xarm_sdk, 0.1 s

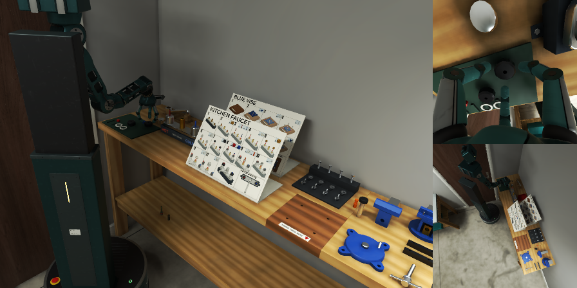R 455 -239 54, 0 0 -100, -100 3 0, 58, tips 0 -37 152, 32 19 153, -32 19 152. Base. Camera -1285 -526 791, 89 -6 -45, -4 -100 5
arm.set_servo_cartesian([455.2, -239.0, 54.4, 179.9, 0.2, -91.7])
arm.set_gripper_position(333)
arm.move_thumb(0.0, -37.2, 152.0)
arm.move_index(32.1, 18.6, 152.5)
arm.move_middle(-32.4, 18.7, 152.5)
base.move(0.0, 0.0, 0.0)

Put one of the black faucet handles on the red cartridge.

arm.set_servo_cartesian([455.2, -239.1, 50.3, 179.9, 0.2, -91.7])
arm.move_thumb(0.0, -37.3, 152.0)
arm.move_index(32.1, 19.0, 152.5)
arm.move_middle(-32.5, 18.6, 152.4)
base.move(-0.2, 0.0, 0.0)
